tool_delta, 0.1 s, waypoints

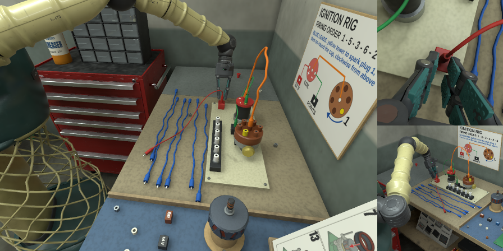R 155 456 822, -6 89 -44, -99 0 14, 17. Base. Camera 520, -1 61 79, 100 1 0

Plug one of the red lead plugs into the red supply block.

R500500500500501500499 B500500500
